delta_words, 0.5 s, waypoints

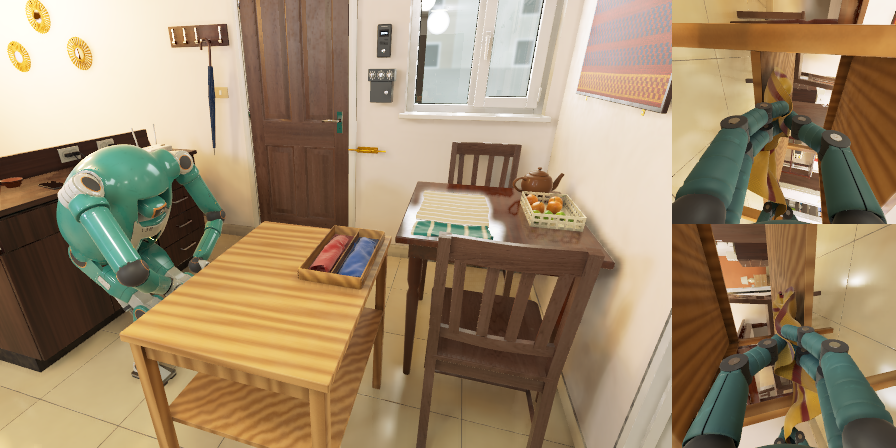R -481 855 1191, 92 22 -33, -21 97 6, 0, tips 0 -5 147, 12 5 147, -12 4 148. L -421 855 1373, 92 20 -32, 19 -98 -7, 0, tips 0 6 146, 12 -3 147, -12 -3 148. Base. Camera 1356, 0 39 92, 100 1 0

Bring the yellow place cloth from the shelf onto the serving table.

R left 35 up 171 near 21 tipaway 0t500514493i500491496m500488494 L left 20 up 170 away 26 tipaway 0t500488494i500508497m500511495 B500500500
